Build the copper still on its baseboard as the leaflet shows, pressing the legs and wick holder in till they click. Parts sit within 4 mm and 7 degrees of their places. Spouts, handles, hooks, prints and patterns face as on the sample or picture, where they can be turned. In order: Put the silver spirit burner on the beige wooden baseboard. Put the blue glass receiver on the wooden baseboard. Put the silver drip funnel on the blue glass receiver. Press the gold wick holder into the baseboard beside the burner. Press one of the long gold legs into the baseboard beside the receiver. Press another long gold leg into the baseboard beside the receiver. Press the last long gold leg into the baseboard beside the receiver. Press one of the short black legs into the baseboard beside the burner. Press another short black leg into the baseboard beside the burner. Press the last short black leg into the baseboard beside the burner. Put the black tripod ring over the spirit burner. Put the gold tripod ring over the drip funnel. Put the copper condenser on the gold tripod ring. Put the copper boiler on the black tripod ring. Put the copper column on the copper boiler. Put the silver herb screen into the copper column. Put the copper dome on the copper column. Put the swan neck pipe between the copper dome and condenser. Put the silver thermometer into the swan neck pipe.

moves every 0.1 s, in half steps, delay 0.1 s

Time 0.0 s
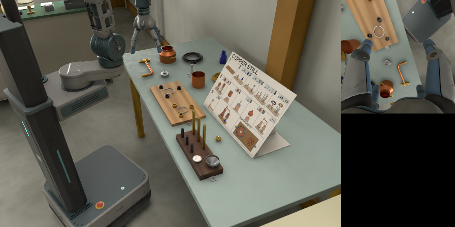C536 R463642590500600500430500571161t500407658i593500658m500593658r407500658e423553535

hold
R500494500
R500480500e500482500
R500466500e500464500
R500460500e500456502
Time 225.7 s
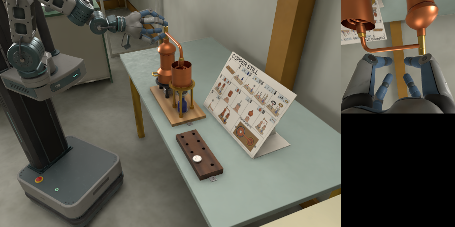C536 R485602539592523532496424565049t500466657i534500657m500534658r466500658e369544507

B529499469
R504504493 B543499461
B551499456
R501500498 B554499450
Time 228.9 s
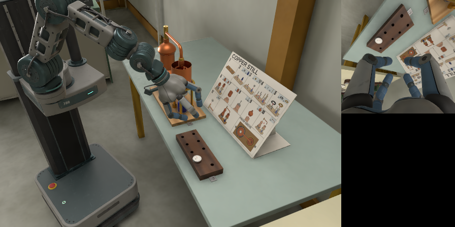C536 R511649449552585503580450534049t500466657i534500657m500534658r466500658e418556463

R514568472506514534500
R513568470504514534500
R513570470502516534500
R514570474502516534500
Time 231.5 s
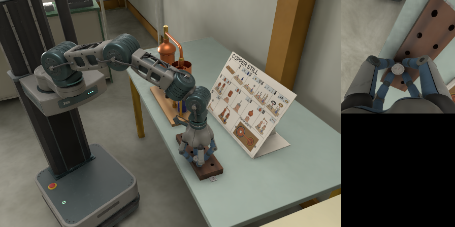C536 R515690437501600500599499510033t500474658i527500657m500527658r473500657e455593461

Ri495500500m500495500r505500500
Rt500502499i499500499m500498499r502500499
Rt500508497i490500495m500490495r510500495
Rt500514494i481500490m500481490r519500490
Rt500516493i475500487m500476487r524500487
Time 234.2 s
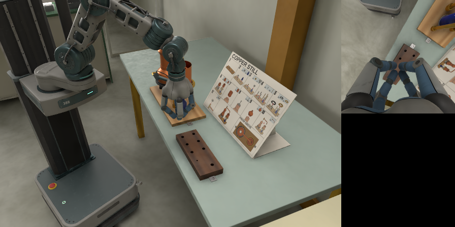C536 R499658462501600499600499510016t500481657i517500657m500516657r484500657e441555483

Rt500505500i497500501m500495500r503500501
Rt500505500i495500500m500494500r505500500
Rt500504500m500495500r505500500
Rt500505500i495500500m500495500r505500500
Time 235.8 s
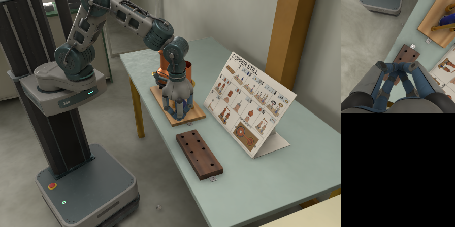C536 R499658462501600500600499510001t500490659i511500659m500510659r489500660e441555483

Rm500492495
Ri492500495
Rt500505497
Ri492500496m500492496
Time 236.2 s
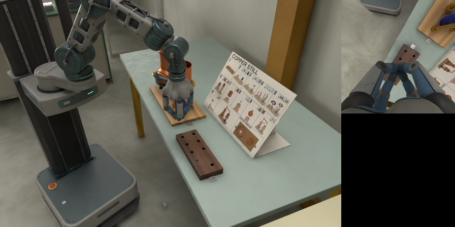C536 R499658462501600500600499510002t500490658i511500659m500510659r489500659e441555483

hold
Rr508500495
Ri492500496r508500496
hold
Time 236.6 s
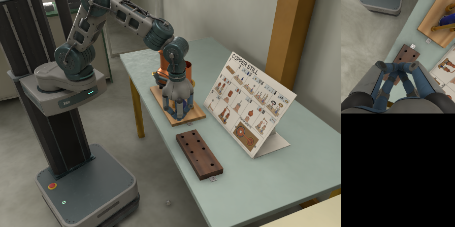C536 R499658462501600500600499510002t500490658i511500659m500510659r489500659e441555483

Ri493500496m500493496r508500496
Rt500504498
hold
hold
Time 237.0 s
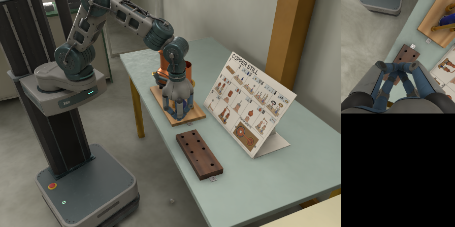C536 R499658462501600500600499510002t500490658i511500659m500510659r489500659e441555483

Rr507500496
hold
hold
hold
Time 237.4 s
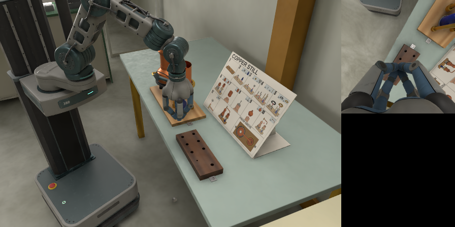C536 R499658462501600500600499510002t500490658i511500659m500510659r489500659e441555483

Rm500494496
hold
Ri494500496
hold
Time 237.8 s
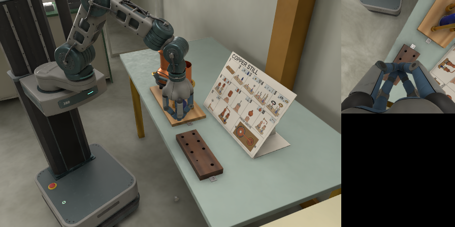C536 R499658462501600500600499510002t500490658i511500658m500511658r489500659e441555483

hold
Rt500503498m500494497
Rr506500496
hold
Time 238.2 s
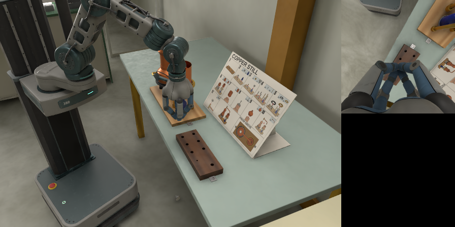C536 R499658462501600500600499510002t500489658i512500658m500510658r489500658e441555483

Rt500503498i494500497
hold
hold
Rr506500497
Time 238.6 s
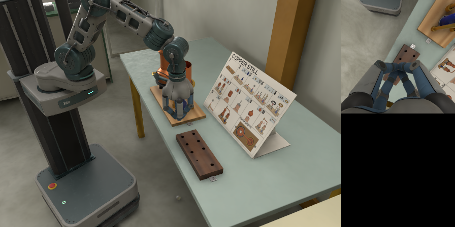C536 R499658462501600500600499510002t500489657i512500658m500510658r489500658e441555483

Rt500501499i499500499m500496498r501500499
Rt500485505i519500507m500513504r481500507
Rt500458509i558500508m500540509r439500508
Rt500430504i594500492m500573504r408500493
Rt500433496i594500475m500569498r413500481
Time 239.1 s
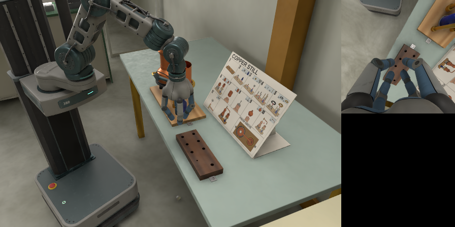C536 R499658462501600500600499510072t500451666i558500667m500542666r441500668e441555483

Ri565500472m500548493r436500472
Rt500479493i531500480m500526492
Ri514500489m500513495r484500487
Rm500507497r492500493
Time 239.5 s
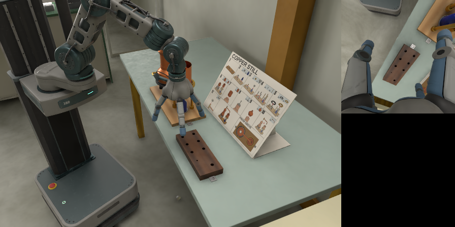C536 R499658462501600500600499510161t500407658i621500640m500592659r379500641e441555483

R493500496t500507499m500494498
R470502485t500512500i501500499m500488499r498500498
R442506473
R423506461t500511500m500490500
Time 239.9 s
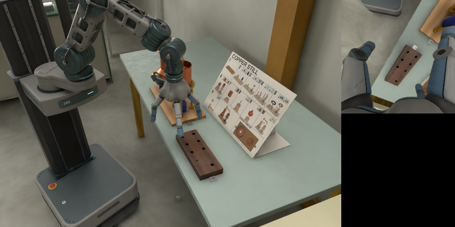C536 R493659459501600500600499510148t500416658i625500638m500584658r376500638e437553481

R413506455t500511500m500489500
R409508454t500511500m500488500
R409510454t500511500m500489500
R409512456t500511500m500489500
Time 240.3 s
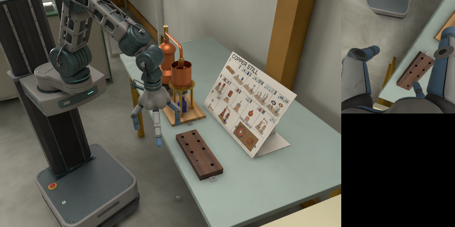C536 R474661449501600500600499510124t500429658i625500638m500572658r376500638e425549476

R411514456t500511500m500489500
R411520456t500511500m500489500
R413530455t500511500m500489500
R418542458t500512500m500488500
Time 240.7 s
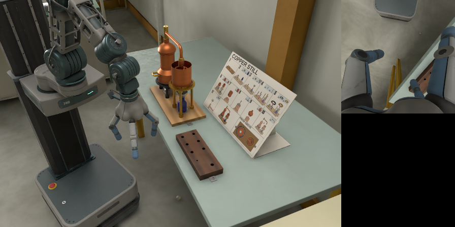C536 R455665440501600500599499510098t500443658i625500638m500560658r375500638e416547470

R425552463t500512500m500488500
R440560471t500512500m500488500
R458564479t500512500m500488500
R476560487t500506500m500488500
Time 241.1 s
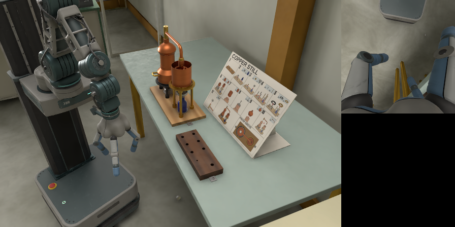C536 R442678433501600500599499510070t500457658i625500638m500546658r375500638e416551460

R488548495t500505500m500494500
R496524499t500502500
R500506500t500507498i498500502m500493498r502500502
Rt500501500i499500500m500498500r501500500
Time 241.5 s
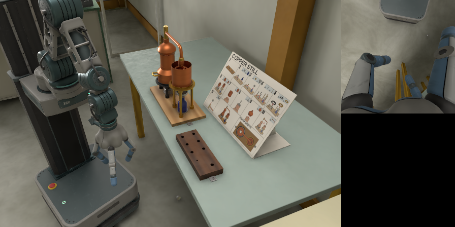C536 R440684433501600500600499510054t500464657i624500638m500538657r376500638e418554455

hold
Rr499500499
Rt500499500
Rr500500501 B495500506
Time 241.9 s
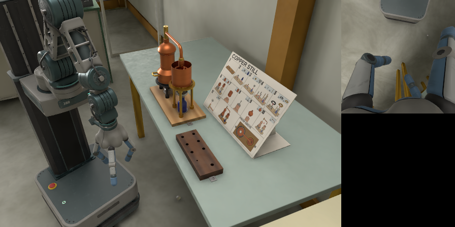C536 R440684433501600500600499510056t500463658i624500638m500538658r376500638e418554455

Rr500500501 B483500519
R499498504 B469499537
B457498553
R501498504 B448497562
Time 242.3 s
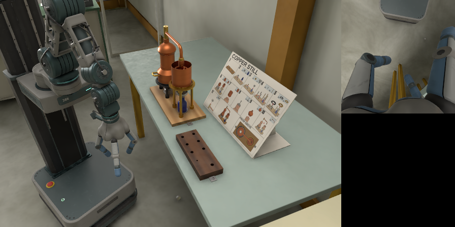C536 R441684450501600500598499520056t500463657i624500638m500538658r376500638e417554471

B444497565
B445497563
R500500500 B450497557
B459498547
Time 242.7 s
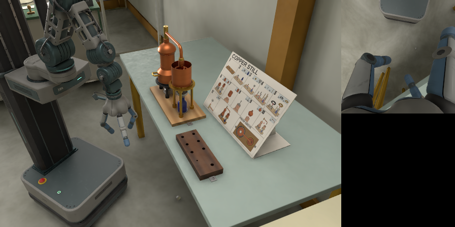C536 R437684485501600500592499538056t500463657i624500638m500538658r376500638e409554500

B471499531
R501502496 B486499514
R501502494
hold
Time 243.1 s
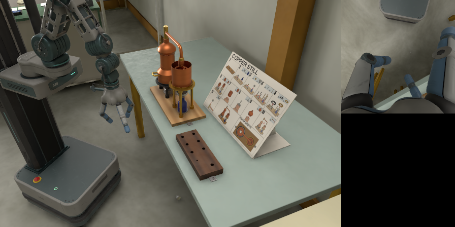C536 R433684495501600500590499544056t500463657i624500638m500538658r376500638e405554509

hold
hold
hold
hold
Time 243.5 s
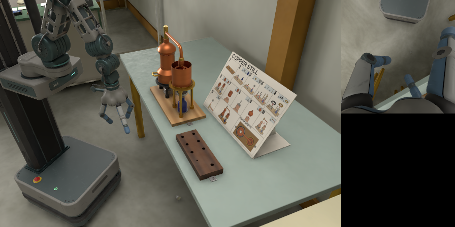C536 R433684494501600500590499544056t500463657i624500638m500538658r376500638e405554508

R500502500
R500506500e500508500
R500514500e498514500
R500520500e498522500
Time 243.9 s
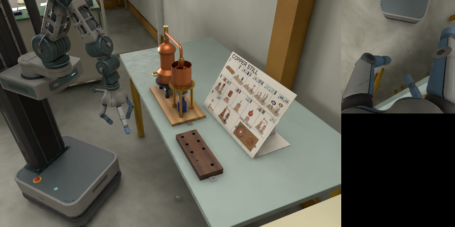C536 R434686494501600500590499544056t500463657i624500638m500538658r376500638e405556508

R500526500e500526500
R500532500e500534500
R500540500e500540500
R500546500e502544500
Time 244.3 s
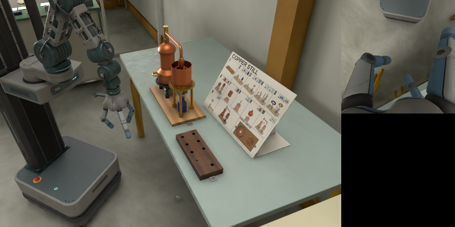C536 R434693495501600500590499544056t500463657i624500638m500538658r376500638e405563508

R500550500e505548497
R500550500e505546497
R500546500e504544499
R500540500e500542500
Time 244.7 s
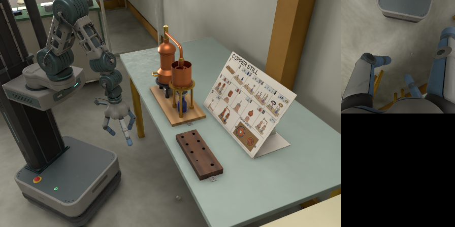C536 R434704495501600500590499544056t500463657i624500638m500538658r376500638e406573508

R500538500e498540500
R500540500e500540500
R498542499e502542500
R500540500e500540500
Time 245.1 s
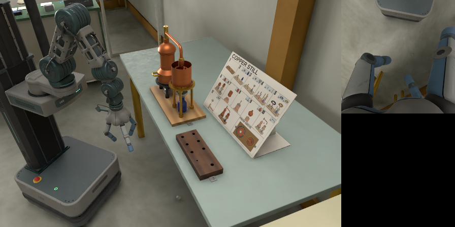C536 R433712494501600500590499544056t500463657i624500638m500538658r376500638e406581508

R500538500e498540500
R500540500e500540500
R500540500e500540500
R500540500e500540500
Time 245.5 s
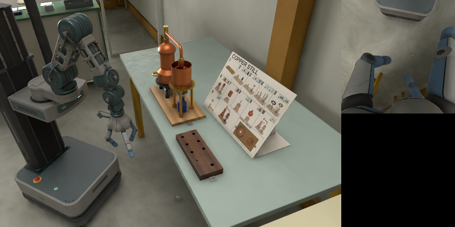C536 R433721494501600500590499544056t500463657i624500638m500538658r376500638e406590508

R500538500e498540500
R500540500e498540500
R500544500e502542500
R500544500e502542500
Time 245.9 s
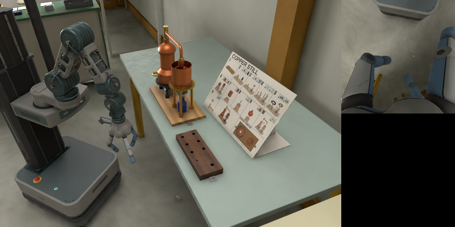C536 R433730494501600500590499544056t500463657i624500638m500538658r376500638e406599507

R500540500e500540500
R500538500e498540500
R500540500e498540500
R500540500e499542502
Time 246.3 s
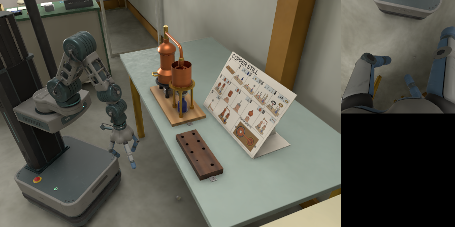C536 R434739494501600500590499544056t500463657i624500638m500538658r376500638e406608507

R500542500e500542500
R500542500e500542500
R500540500e498542500
R500542500e500542500
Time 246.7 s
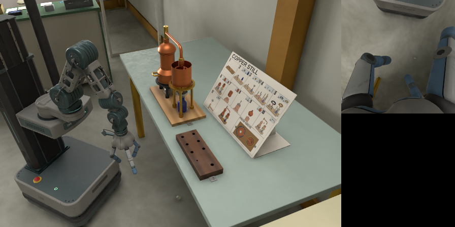C536 R434747494501600500590499544056t500463657i624500638m500538658r376500638e406617508

R500542500e500542500
R500542500e500542500
R500542500e500542500
R500542500e500542500
